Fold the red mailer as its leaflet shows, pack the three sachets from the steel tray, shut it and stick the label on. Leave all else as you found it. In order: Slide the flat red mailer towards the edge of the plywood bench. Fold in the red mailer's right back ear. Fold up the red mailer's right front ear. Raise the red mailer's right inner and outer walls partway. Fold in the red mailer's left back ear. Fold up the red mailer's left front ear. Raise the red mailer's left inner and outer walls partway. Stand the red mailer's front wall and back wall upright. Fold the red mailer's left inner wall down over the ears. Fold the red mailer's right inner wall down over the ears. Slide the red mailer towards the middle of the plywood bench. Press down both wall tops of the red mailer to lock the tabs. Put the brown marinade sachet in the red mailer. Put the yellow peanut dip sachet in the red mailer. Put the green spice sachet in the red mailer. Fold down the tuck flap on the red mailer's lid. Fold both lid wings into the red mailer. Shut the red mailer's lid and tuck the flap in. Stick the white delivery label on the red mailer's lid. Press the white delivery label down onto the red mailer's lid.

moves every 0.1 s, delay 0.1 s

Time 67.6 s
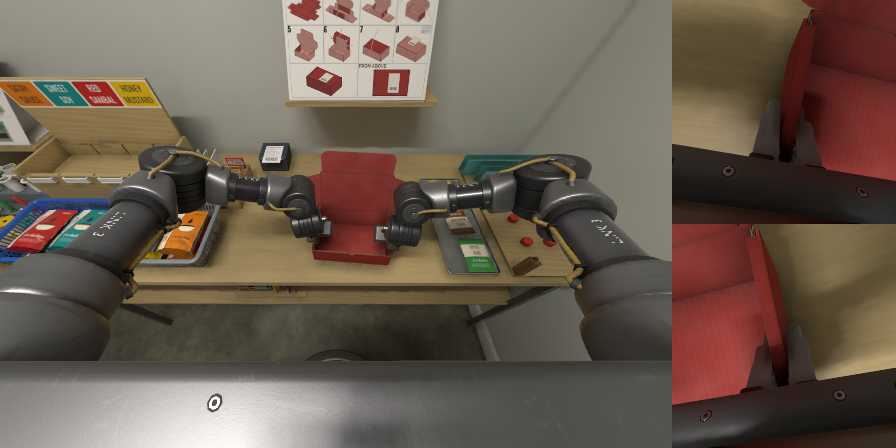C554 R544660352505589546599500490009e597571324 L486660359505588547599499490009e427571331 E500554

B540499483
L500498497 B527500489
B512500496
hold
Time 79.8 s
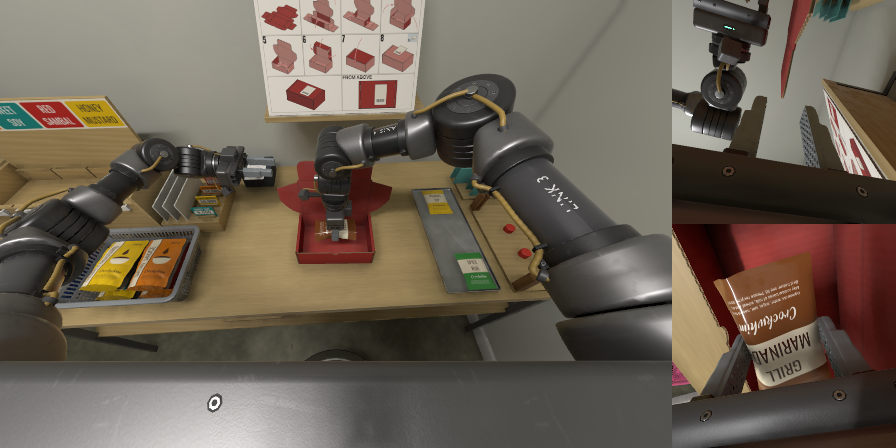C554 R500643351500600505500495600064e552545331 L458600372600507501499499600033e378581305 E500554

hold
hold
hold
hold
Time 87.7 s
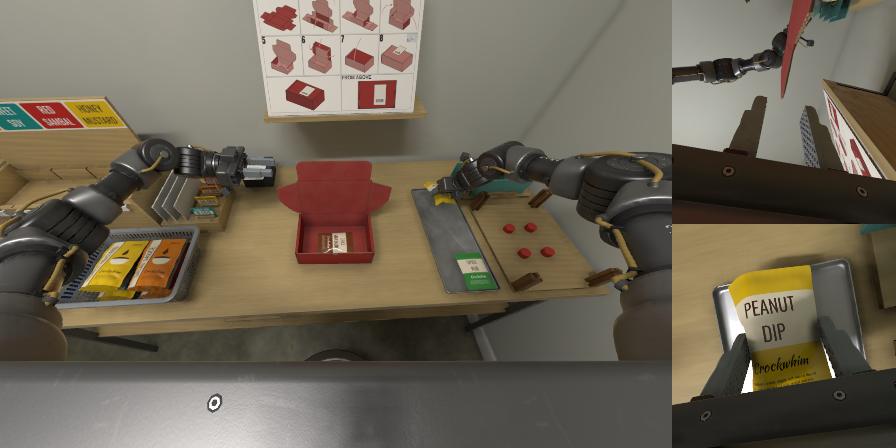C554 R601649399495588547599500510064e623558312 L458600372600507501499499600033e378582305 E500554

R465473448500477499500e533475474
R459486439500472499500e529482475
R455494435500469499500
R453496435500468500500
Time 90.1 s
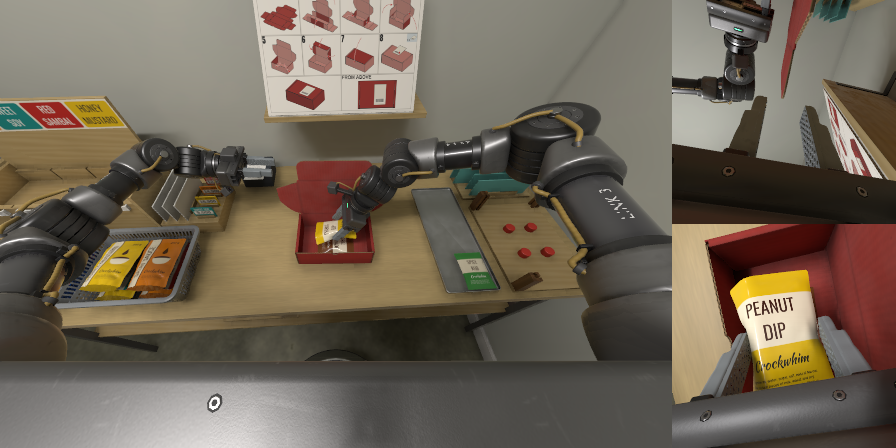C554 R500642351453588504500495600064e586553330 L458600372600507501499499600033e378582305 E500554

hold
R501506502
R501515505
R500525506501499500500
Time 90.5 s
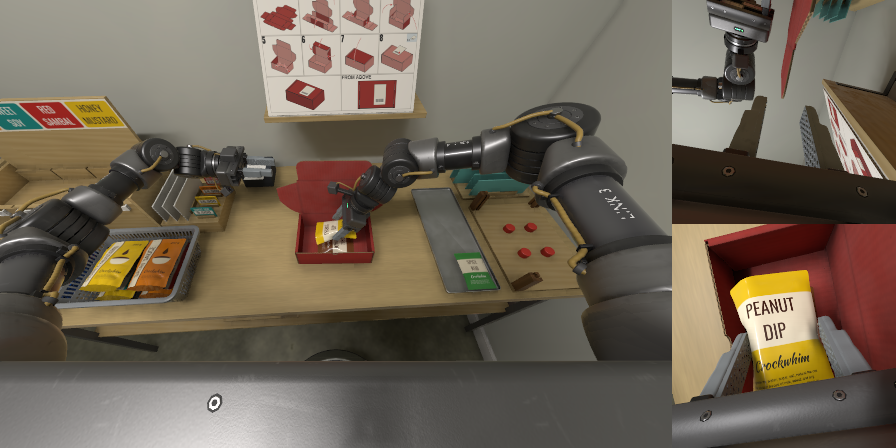C554 R500643351453588504500495600064e585555330 L458600372600507501499499600033e378582305 E500554

R500531505
R500532503
R501531501
R500526500
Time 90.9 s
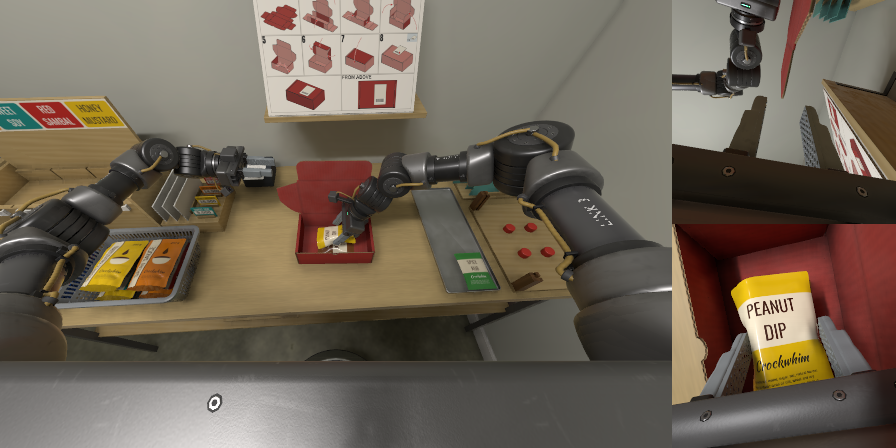C554 R500655353453588504499494600064e583564329 L458600372600507501499499600033e378581305 E500554

R500519500500500500532
R500510500
hold
hold
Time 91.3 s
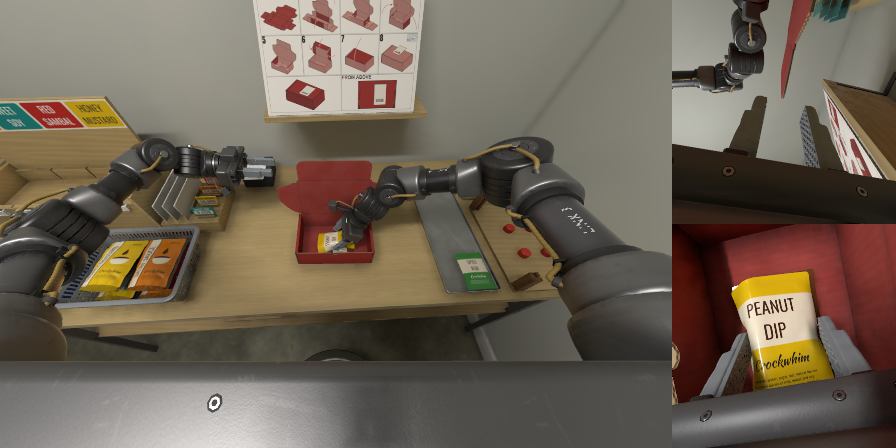C554 R500662353453588504499494600076e582567329 L458600372600507501499499600033e378581305 E500554

hold
hold
hold
hold
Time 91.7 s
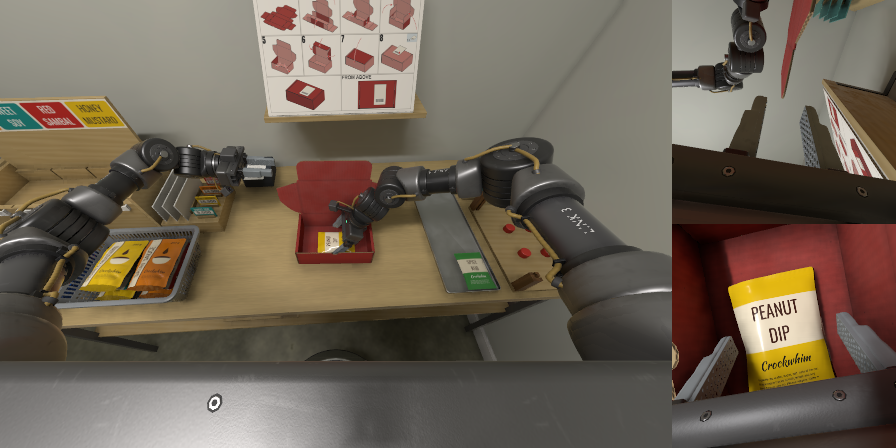C554 R500662353453588504499494600096e582567329 L458600372600507501499499600033e378581305 E500554

R500489500
R502476499
R507459495
R516450489499502499500
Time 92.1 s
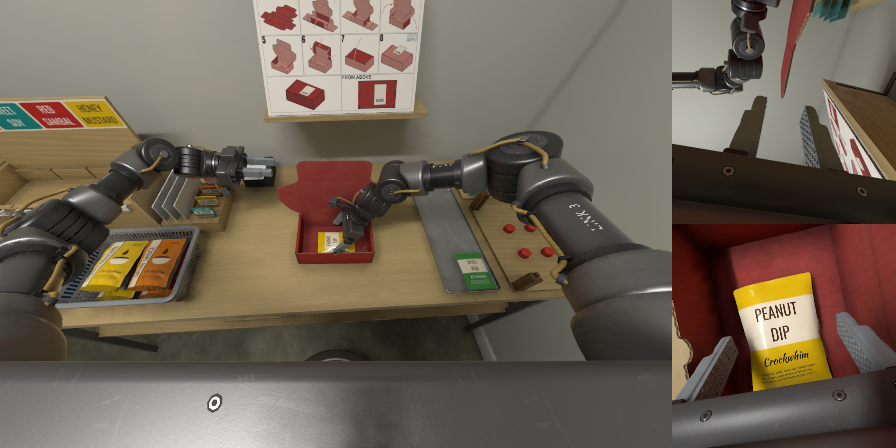C554 R501654352453588504499494600096e585562329 L458600372600507501499499600033e378581305 E500554

R532451485497509498500
R548462481495518496500e544466489
R560478481492528493500
R565492482490534492497
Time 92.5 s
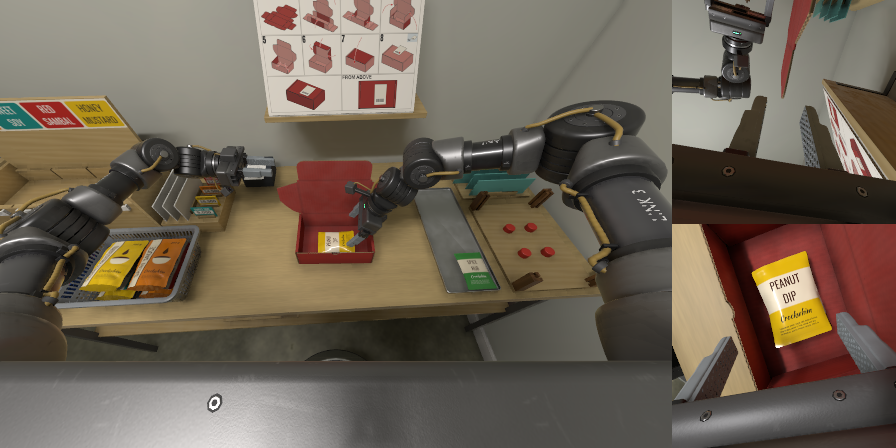C554 R518638346459591509521499598096e601548325 L458600372600507501499499600033e378581305 E500554

R568500483490536491500
R570502484490535491500
R572503484490533491500e537491478
R573504484491533492500e536491476
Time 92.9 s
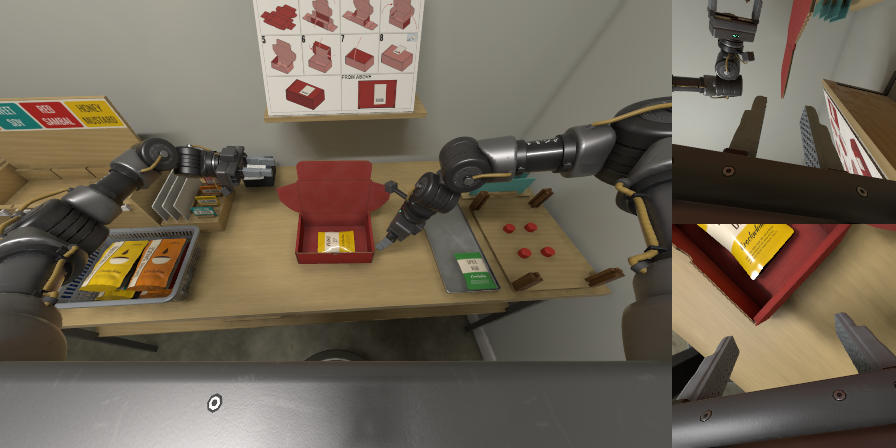C554 R545638339475596512563507577093e617545317 L458600372600507501499499600033e378581305 E500554

R574505486491532492500e536491474
R574506487492530492500
R573507488492526493500
R573507487493523494500
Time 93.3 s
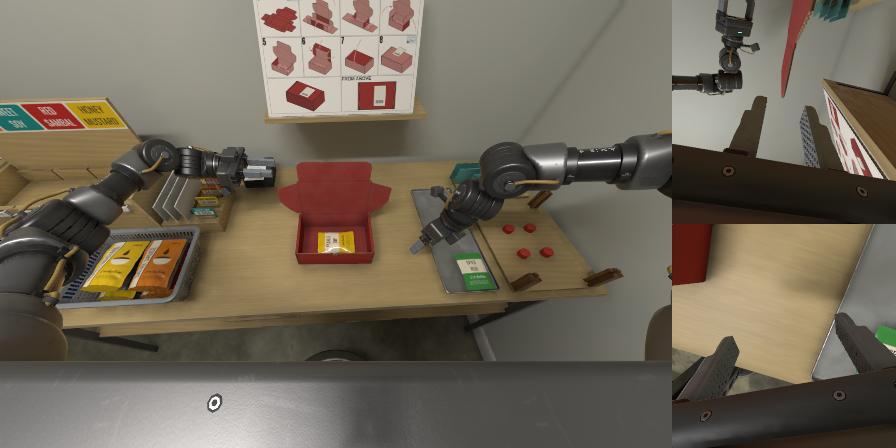C554 R574641334489599509589506544093e631544306 L458601372600507501499499600033e378582305 E500554

R571506488494521495500
R572507487494521494500e528501466
R568512487494520495500e524502469
R561518489495518495500e519506475
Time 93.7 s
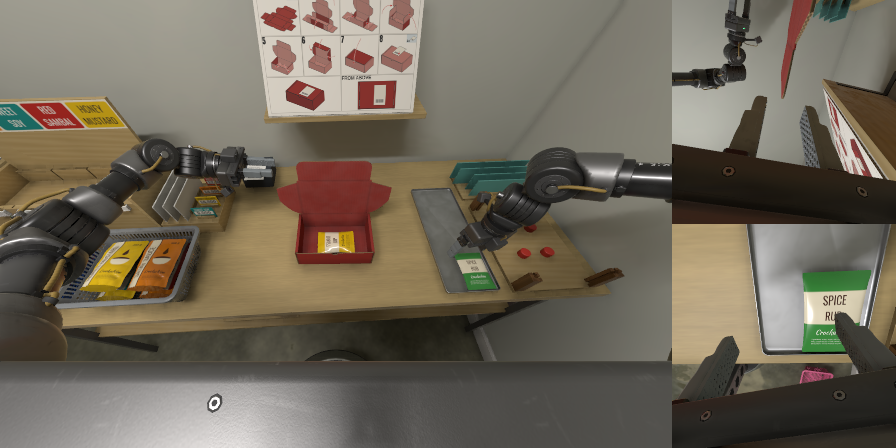C554 R602643329497600503599502517093e643544292 L458600372600508501499500600033e377582305 E500554

R540525493497512497500e509513487
R517530497499505498500e501521498
R503522500500501499500e498518503
Re499510501
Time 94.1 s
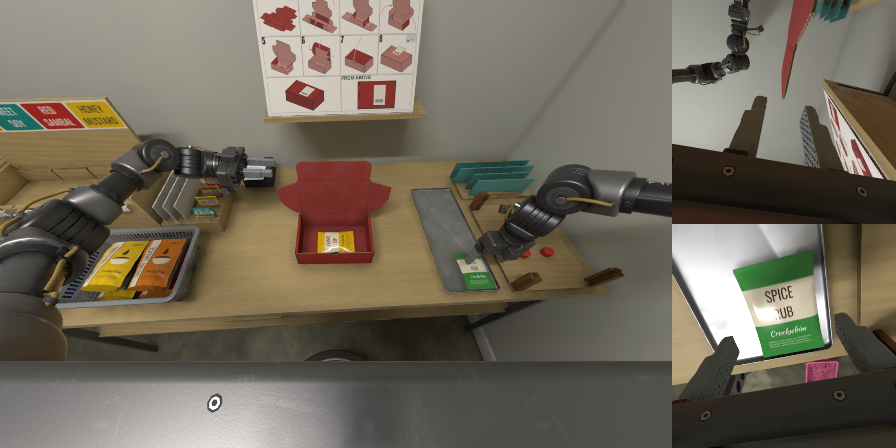C554 R612653327500600500600500506093e645550288 L458600372600508501499499600033e377582305 E500554

hold
hold
L501500499
R499504499
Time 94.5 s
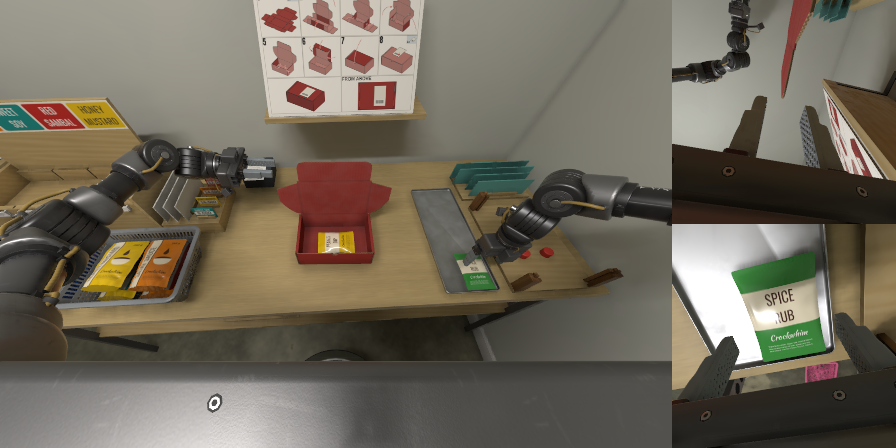C554 R612654327500600500600500506093e645552289 L458601372600507501499499600033e378582306 E500554

R499513498
R498522497
R499528497500501500500
R499528497
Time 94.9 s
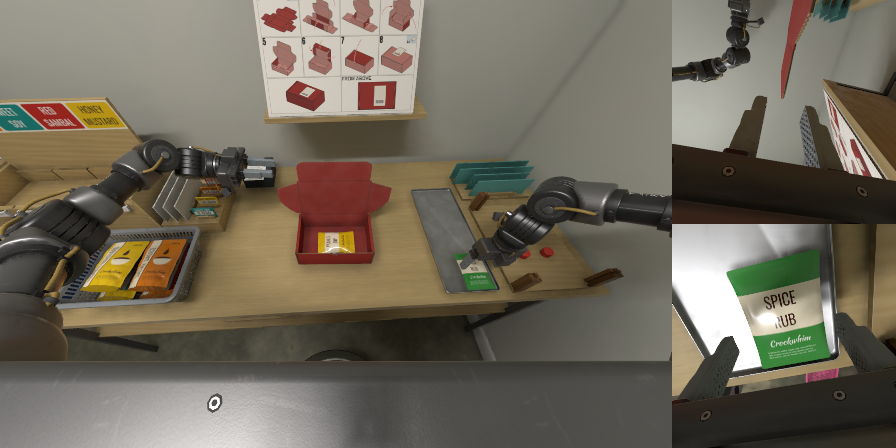C554 R612662326500600500600500506093e644556290 L458601372600507501499499600033e378582305 E500554

R500522498
R500513499
hold
R500502500500500500468
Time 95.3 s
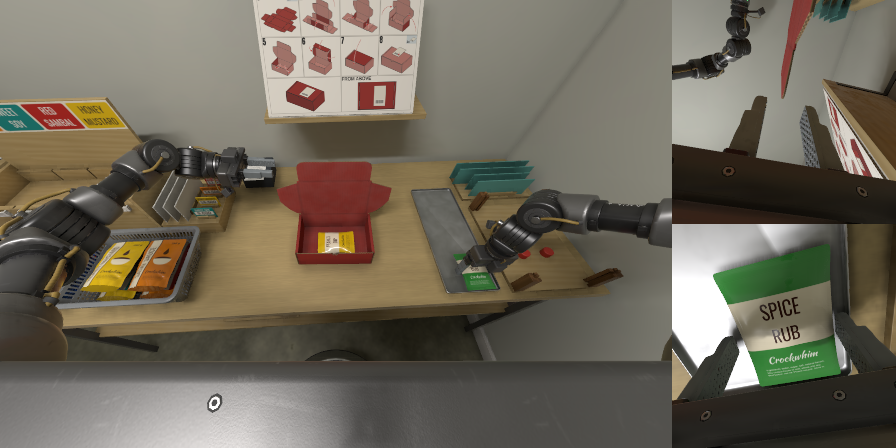C554 R612668326500600500600500505093e643560291 L458601372600507501499499600033e378582305 E500554

hold
hold
hold
hold
hold
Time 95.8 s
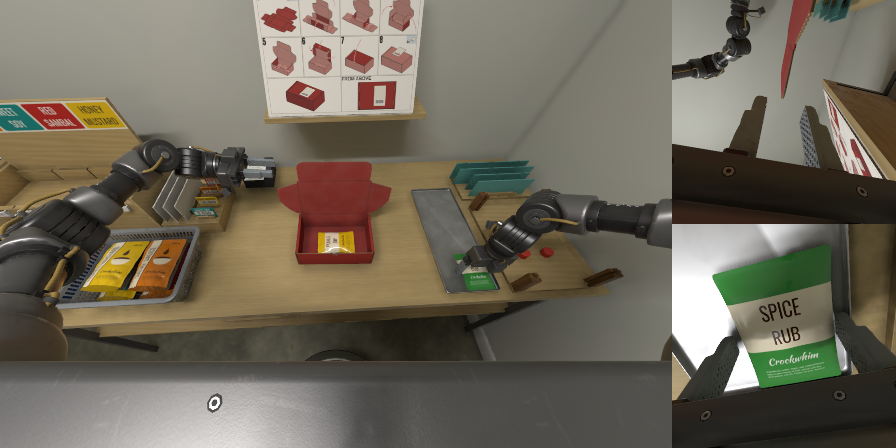C554 R612668326500600500600500505088e643560291 L458601372600507501499499600033e378582305 E500554

hold
hold
hold
hold
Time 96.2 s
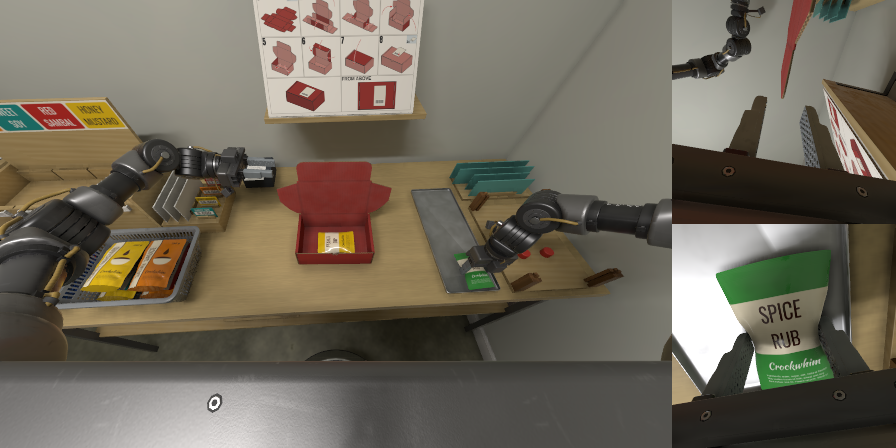C554 R612668326500600500600500505063e643560291 L458601372600507501499499600033e378582305 E500554

hold
hold
R500489500
R500476500
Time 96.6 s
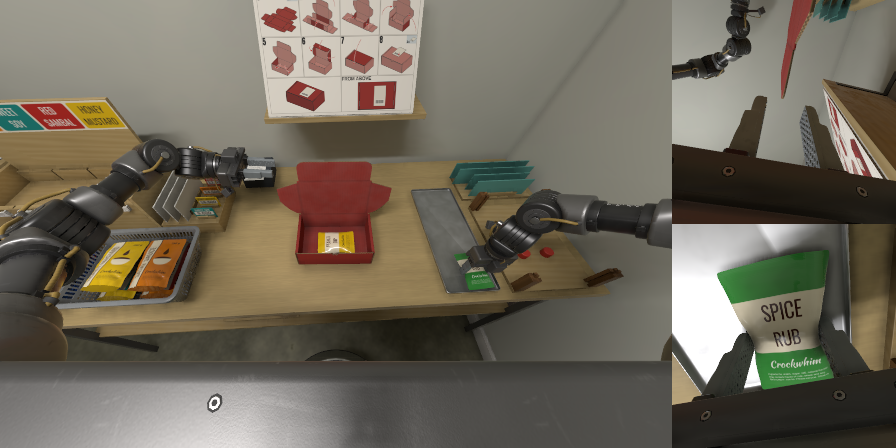C554 R612667326500600500600500505062e643559290 L458601372600507501499499600033e378582305 E500554

R498459501500498500500e508476492
R494449501500496500500e506472494
R479449503500492500500e499472504
R462456506500489500500e487477519 Le499499500
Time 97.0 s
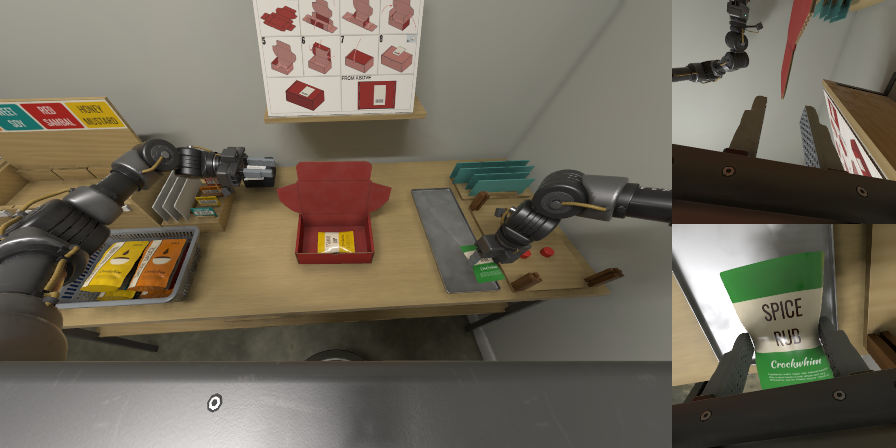C554 R608649327500600501599500510062e645549289 L458600372600507501499499600033e378582306 E500554

R445472509500485499500e473484536
R435486512500482499500e462491546
R430494513500479499500e454494550
R429495512500478500500
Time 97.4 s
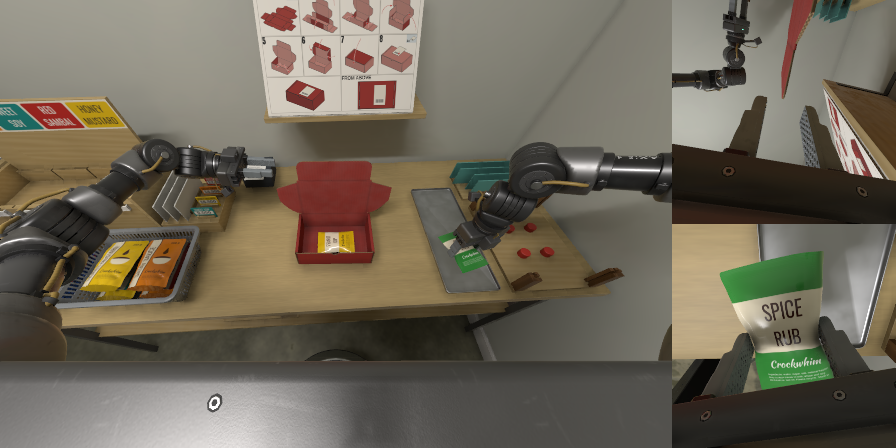C554 R585641331501600501594499534062e632544305 L458600372600507501499499600033e378581305 E500554

R428495511500476500500
R428495511501473500500
R429496513501469499500
R430497515501467499500e435497531
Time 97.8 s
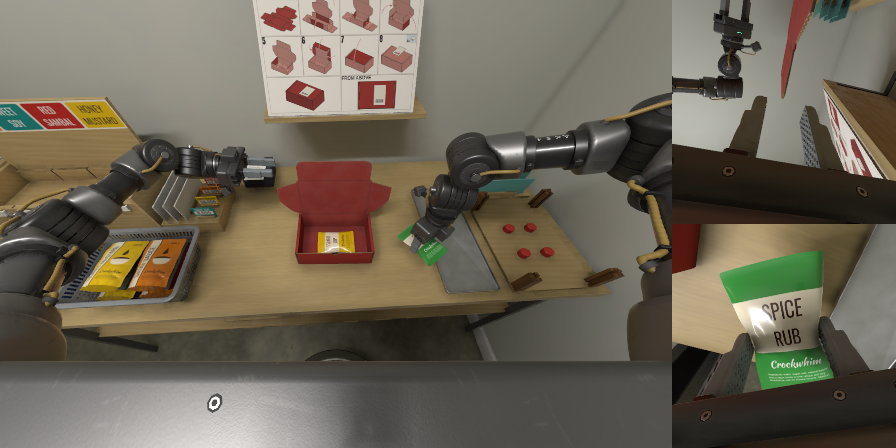C554 R557639336501600502576497565062e608543322 L458600372600507501499499600033e378581305 E500554

R429498517501466500500e431494526
R430498518501465500500e433495520
R436499518501464500500e438496514
R439500518501464499500
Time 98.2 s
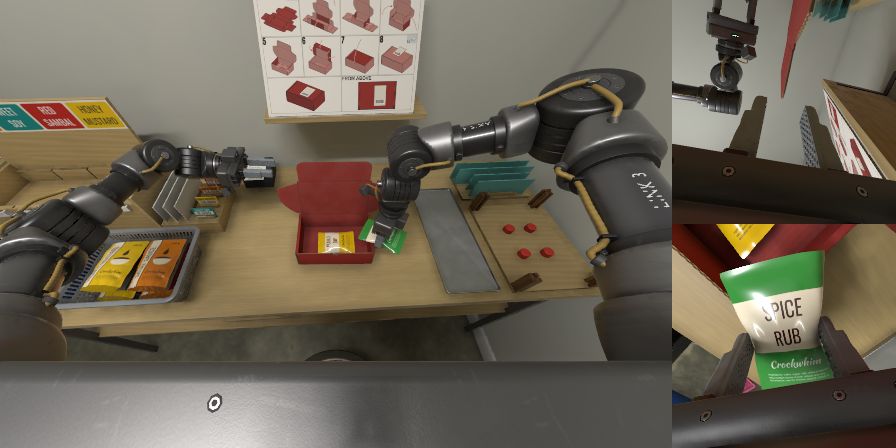C554 R529639343501600504537496593062e582542330 L458600372600507501499499600033e378581305 E500554

R439503519502467499500
R437508517501473500500
R446510513501484500500
R460510509501493500500
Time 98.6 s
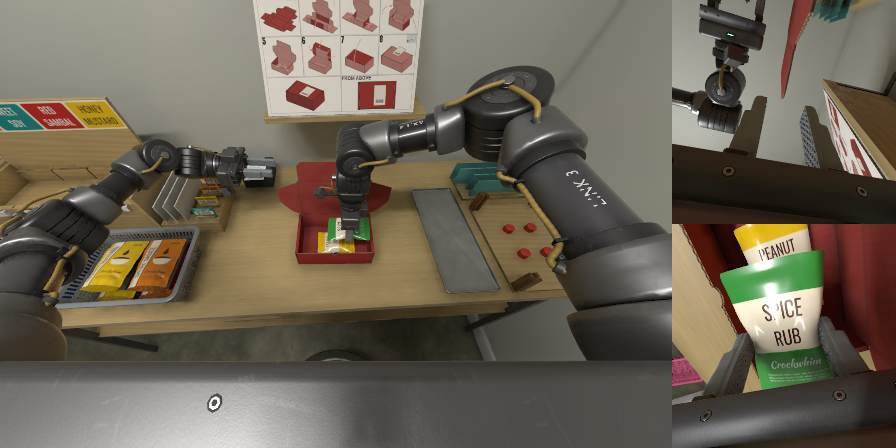C554 R506641349500600505500495600062e557544331 L458600372600507501499499600033e378582305 E500554

R479507505
hold
hold
hold
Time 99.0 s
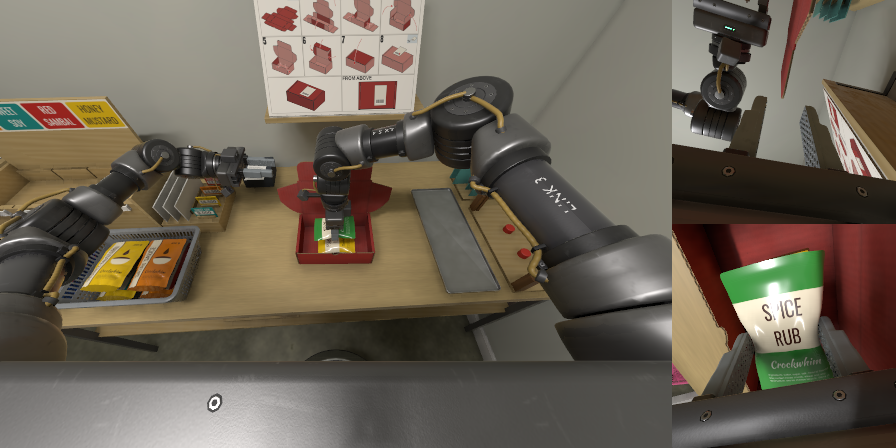C554 R500643351500600506499494600062e551545331 L458600372600507501499499600033e378582305 E500554

hold
hold
hold
hold
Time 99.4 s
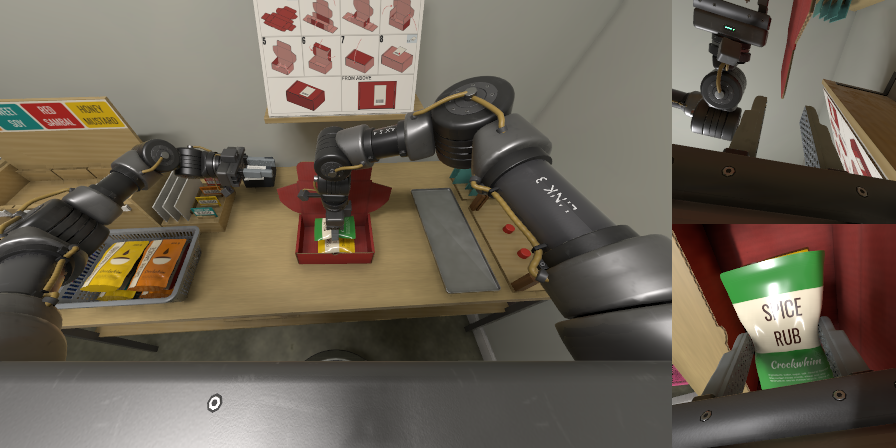C554 R500643351500600506499494600062e552545331 L458600372600507501499499600033e378581305 E500554

hold
hold
R500506501
R501513503
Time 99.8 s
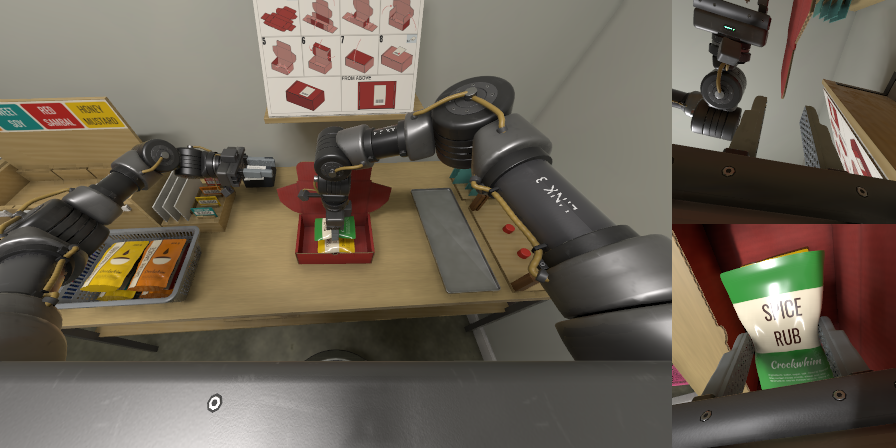C554 R500644351500600506499494600062e551546331 L458600372600507501499499600033e378582305 E500554

R501521504499500501500
R502525505
R502528503
R501527502
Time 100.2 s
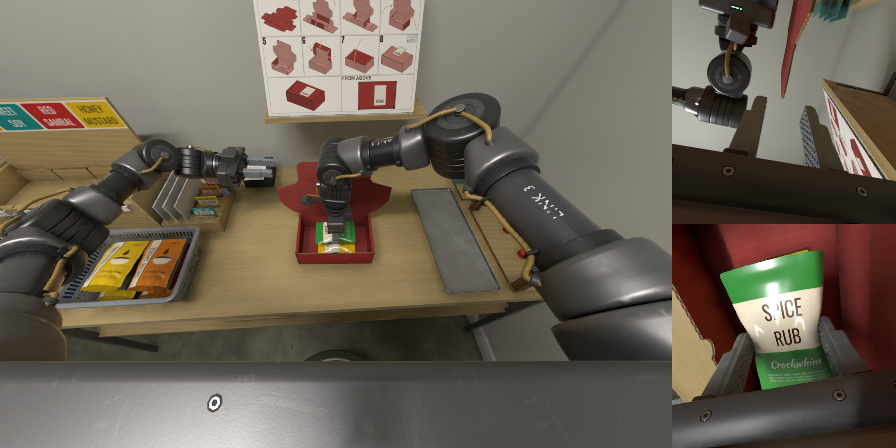C554 R501653353499600505499495600062e550553331 L458600372600507501499499600033e378581305 E500554

R500522501
R499515500501500500534
R500508500
hold
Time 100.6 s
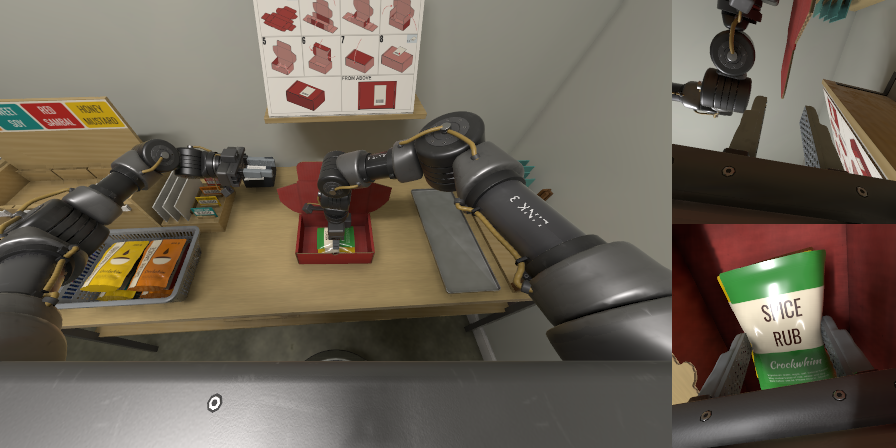C554 R501660353500600505499495600081e549558330 L458600372600507501499499600033e378582305 E500554

hold
hold
hold
hold
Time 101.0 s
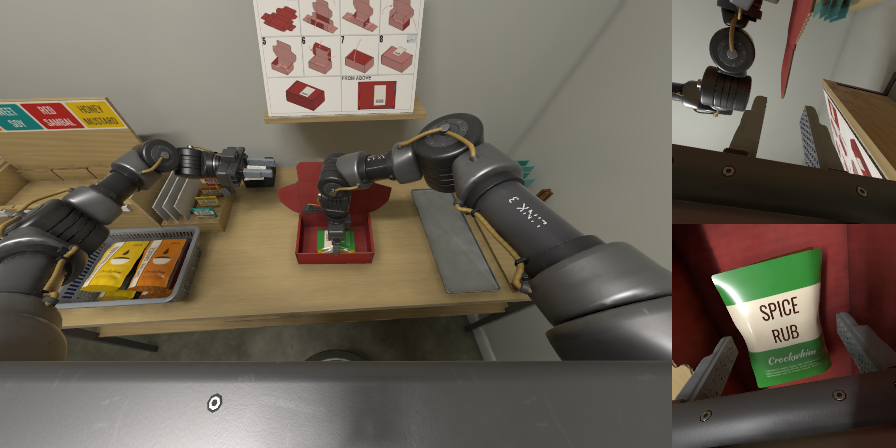C554 R501660353499600505499495600096e549558330 L458600372600507501499499600033e378582305 E500554

hold
hold
R500489500
R499480499501500501496 L501500500
R491480494506498507500 L508500499
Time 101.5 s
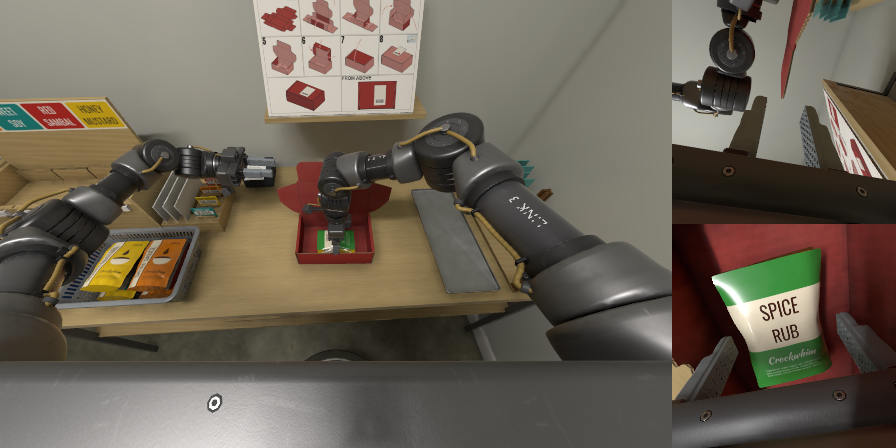C554 R501658353499600506499494600096e550555330 L458600372600507501499499600033e378581305 E500554

R482488488512497513500 L516500499499500500500
R477492485516496518496 L527500498
R478493484517496518500 L533501499
R482494484513497515496 L533501499500500499500
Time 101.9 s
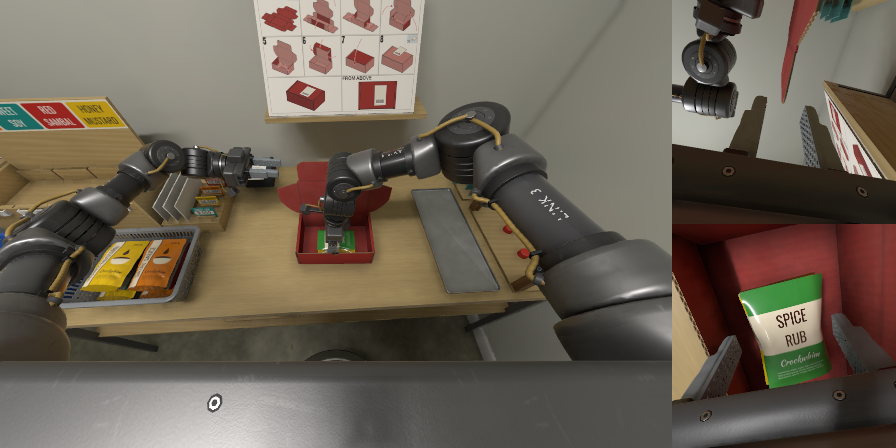C554 R494653349481596522497477597088e561555332 L466601372600507501499500600033e381585307 E500554

R487497484509498511500 L528501500
R492500487505499506496 L519500500
R497502490 L512500500500500500496
R498502494500500500496 L507500500
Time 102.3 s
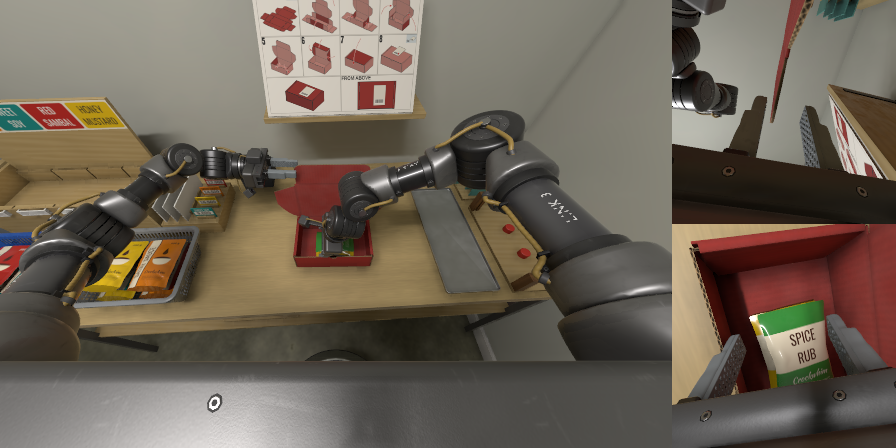C554 R489651344469589532499466594079e564558331 L475601372600506501499500600033e385588308 E500554

hold
R500502499500500500496
L500499499500500500496
R501500500500500500496
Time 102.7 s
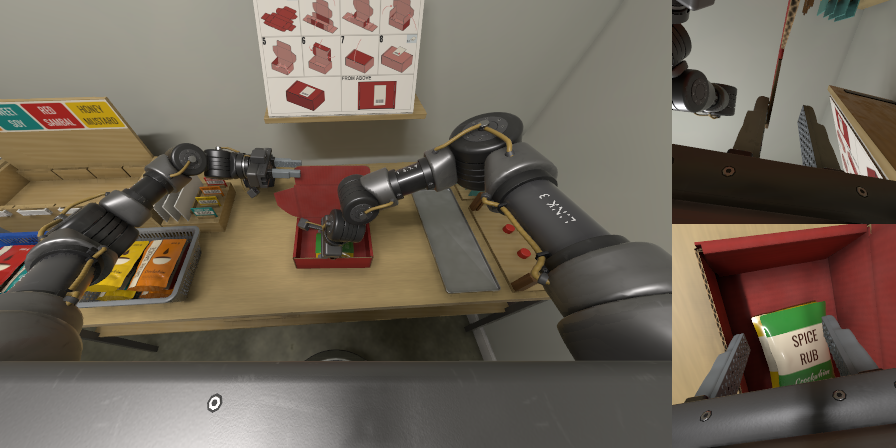C554 R489652342468589532499466594071e564558332 L477601372600507501499500600025e386588309 E500554

L500500500500500500496
R500500501500500500496
L500500500500500500496
R500500500500500500496
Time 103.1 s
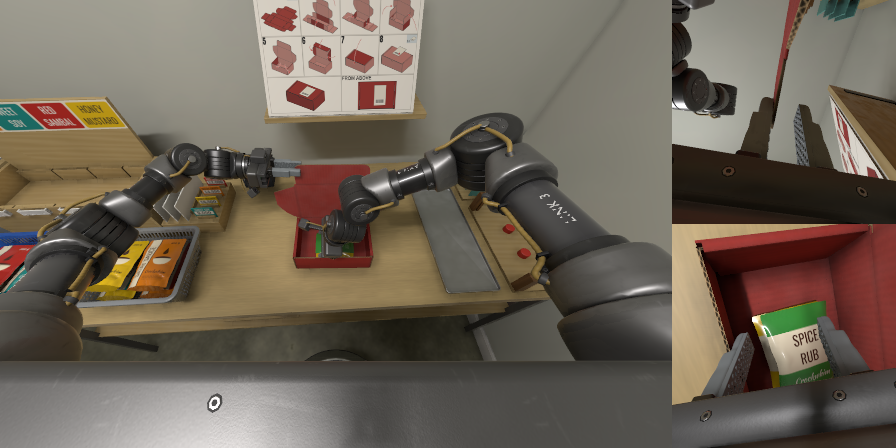C554 R489652343468589532499466594063e564559332 L477601372600507501499500600018e386588309 E500554

L500500499500500500496
R500500500500500500496
L500500500500500500496
R500500500500500500496
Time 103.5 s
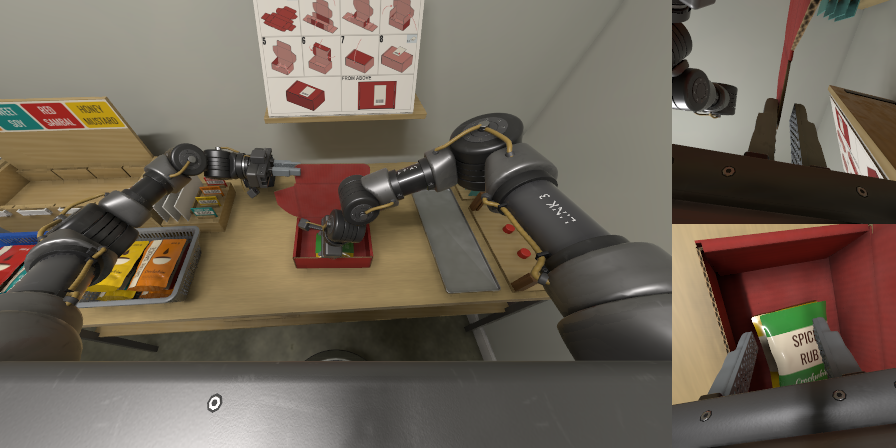C554 R489652343468589532499466594055e564559332 L477601372600507501499500600009e386588308 E500554

L500500500500500500497
R500500500500500500496
L500500499502500500497
R500500500500500500496 L500500496511500500500
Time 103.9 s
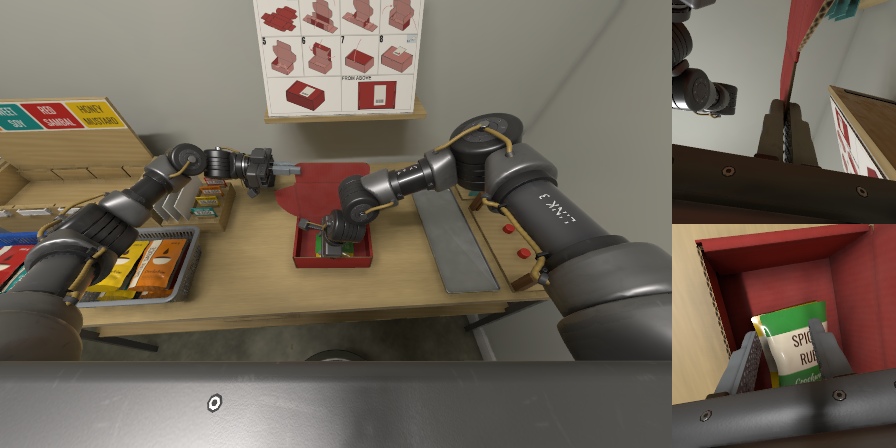C554 R489652343469589532499466594047e564559332 L477601372600506501499500600002e386588308 E500554

L500501491522500501500
R500500500500500500496 L500504485537499501500
L500508482549499501500
R500499500500500500495 L500513482555499501506
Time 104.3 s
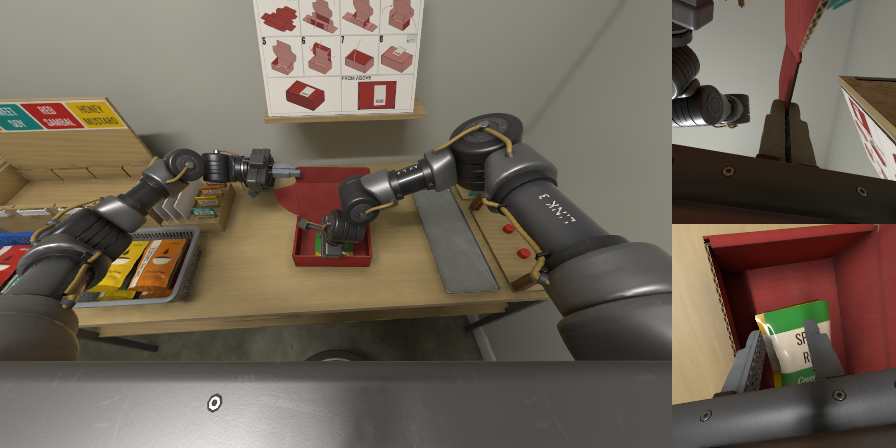C554 R489652343468589532499466594039e564559332 L477601368600506503499466594002e381590303 E500554

L500517484557500501500
L500520487557500501500
L501522490557500502500
L500524494557499502500
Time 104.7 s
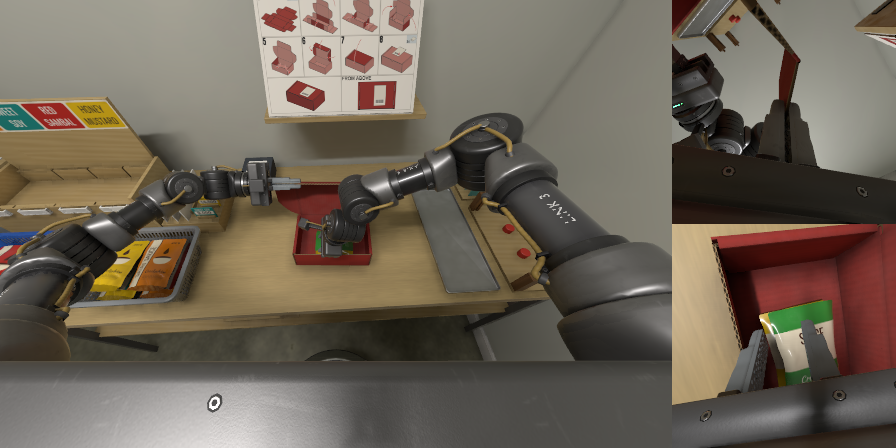C554 R489652343468589532499466594034e564558332 L477607361600503507500410544002e376592298 E500554

L500525498557499501500
L500524503557499501500
L501523507556500502500
L501521512557499502500
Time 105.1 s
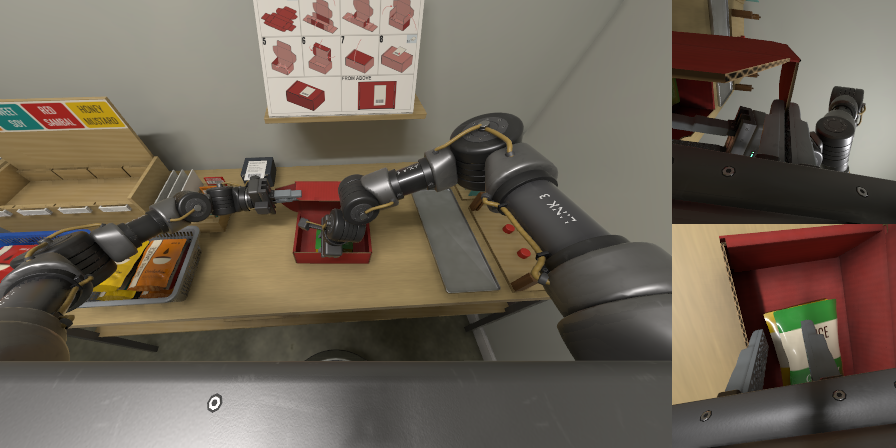C554 R489652343468589532499466594034e564558332 L477616361600497508500405469002e379594298 E500554

L501518515555499502500
R501501499 L500513514546499502500
L500508511532499501500
L500501503508499501500
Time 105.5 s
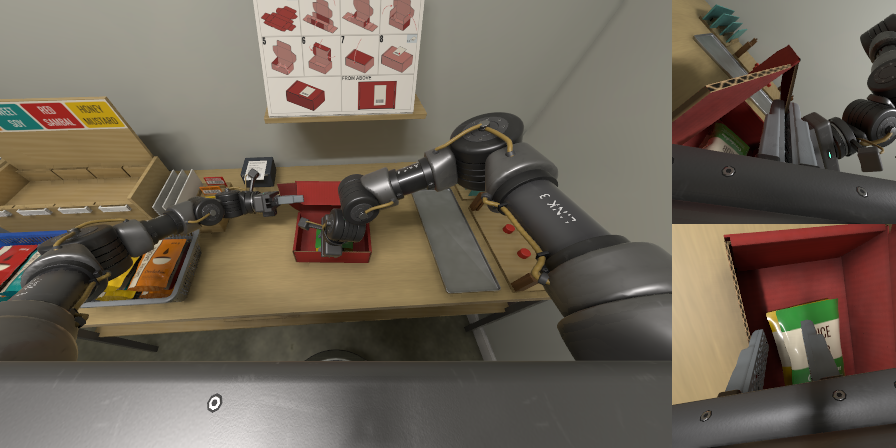C554 R489652343468589532499466594033e564558331 L477623365600494505501445416002e384594303 E500554

L500495494484500500500
L500489488462500500500
R501498498 L500483485448500499517
R505486496 L500478487441500498500
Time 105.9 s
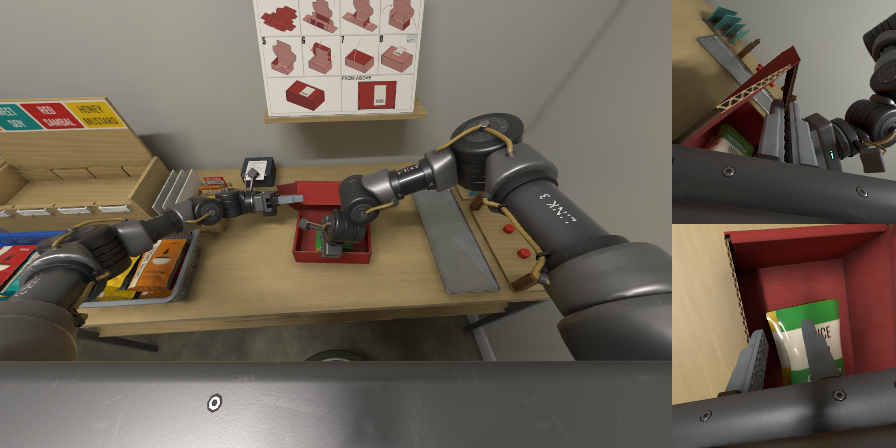C554 R489652342468589532499466594034e565558331 L477621363600497507503424435003e380594300 E500554

R512474493498500500500 L500477490441500497523e487498490
R531466492494501502500e536470500 L498480495449500498500e491497494
R550464494490503504500e562469495 L493483498459500499504e492496496
R563464496487504506500e581472487 L484488500471500499500e490494494
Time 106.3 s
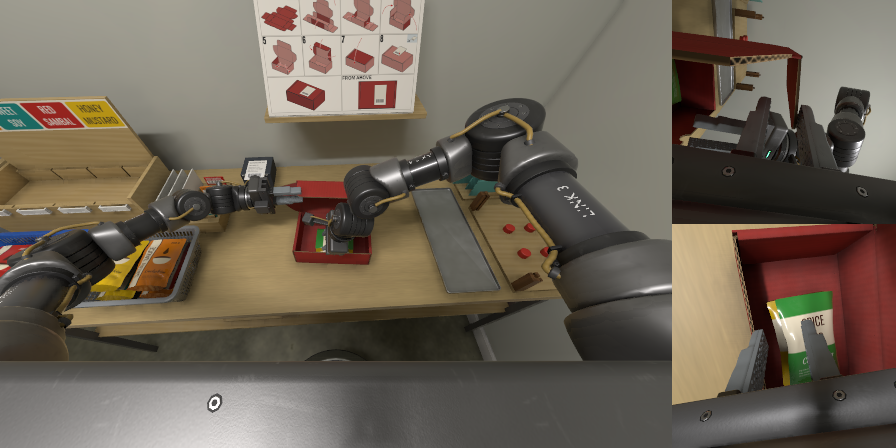C554 R498642340468590528500471596034e579548331 L477612360600501508501400504030e376592297 E500554

R566467496486505507500e585478478 L476492501482501500503
R568468497485505507500e586481469 L471494503500506506500
R566468498485504507500e578482463 L471495505516513512500
R564466503486504507500e570482459 L477495508528519517500
